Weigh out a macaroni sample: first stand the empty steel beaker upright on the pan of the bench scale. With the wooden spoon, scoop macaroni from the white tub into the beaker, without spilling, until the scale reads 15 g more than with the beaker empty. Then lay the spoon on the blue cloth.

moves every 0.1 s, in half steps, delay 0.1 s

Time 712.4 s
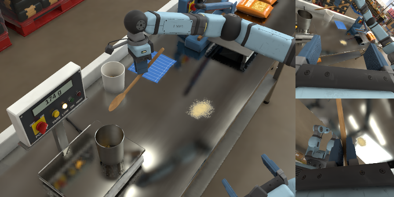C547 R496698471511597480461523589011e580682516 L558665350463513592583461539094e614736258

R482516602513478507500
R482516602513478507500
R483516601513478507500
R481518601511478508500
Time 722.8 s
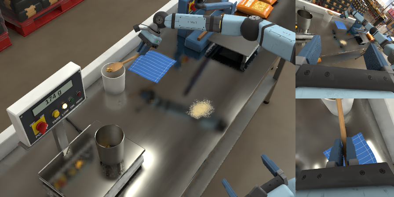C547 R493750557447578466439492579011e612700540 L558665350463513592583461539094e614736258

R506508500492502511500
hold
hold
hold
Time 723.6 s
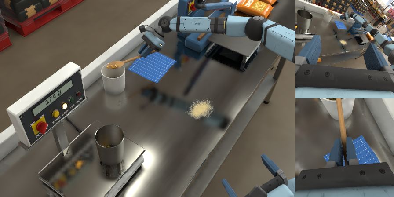C547 R495752556438570463442491581011e617702542 L558665350463513592583461539094e614736258

hold
hold
hold
hold
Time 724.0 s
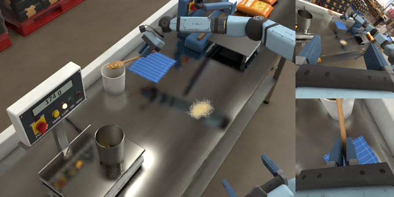C547 R495752556438570463442491581011e617701542 L558665350463513592583461539094e614736258

R501492501506500494500
R501482504511498488500
R501472504518498481500
R501466504522498477500
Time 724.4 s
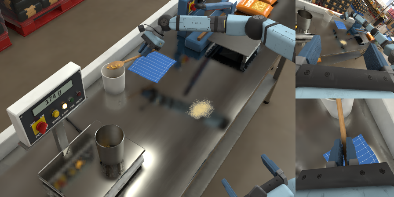C547 R495751557442574466441490580011e616700542 L558665350463513592583461539094e614736258

R497462506526498475500
R494466506526496475500
R492470503525494477500
R489472500525494480500
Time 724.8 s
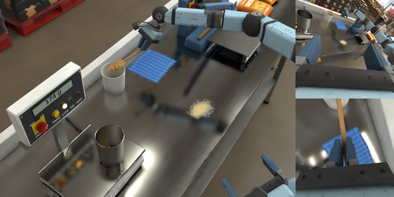C547 R495743558457588480437486576011e611695540 L558665350463513592583461539094e613736258

R490478499521496484500
R494484500514496488500
R496488499510498493500
R494490497507498496500
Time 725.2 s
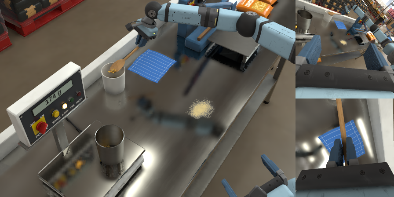C547 R493738558470595493432483571011e604693537 L558665350463513592583461539094e613736258

R494490497506498497500
R496490496507498496500
R496490496507498496500
R494490497507498496500
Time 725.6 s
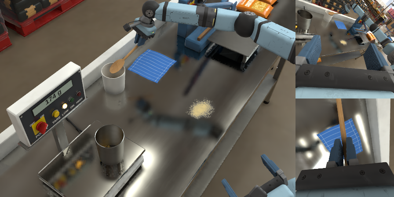C547 R492736558473596498430482569011e602692535 L558665350463513592583461539094e614736258

R496490499507498496500
R497490497504498496500
R499494499
R499498499
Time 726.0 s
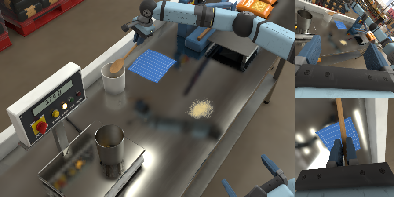C547 R491734557476597502429481567011e599691534 L558665350463513592583461539094e614736258

hold
hold
R493496493507500496500
R484490488514498488500
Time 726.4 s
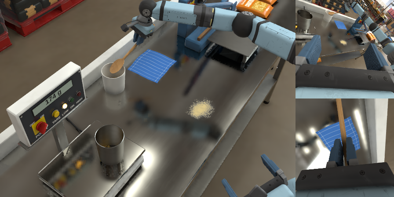C547 R490733557477597503428481567011e599691534 L558665350463513592583461539094e613736258

R473484479521496484500
R468482475525494480500
R466478472528494477500
R466478472529496478500
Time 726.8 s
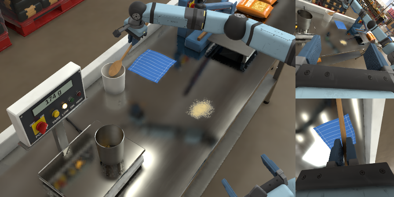C547 R485730552490598518424481562011e589689526 L558665350463513592583461539094e613736258

R468490472528496480500
R473508476522496483500
R483532486513498490500
R493552496
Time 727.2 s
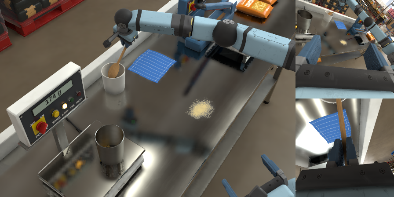C547 R478730547503594535419482556011e576686511 L558665350463513592583461539094e613736258

R497552497
R494540492
R494530489494500503500
R496524493489500506500
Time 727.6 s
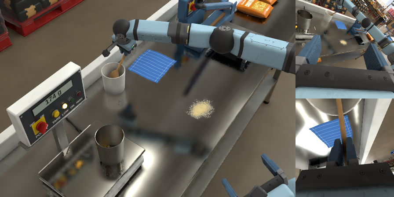C547 R477740545503594535419482556011e573690506 L558665350463513592583461539094e614736258

R501514504482500507500
R504508513478498509500
R507500518476500510500
R512494520475502515500
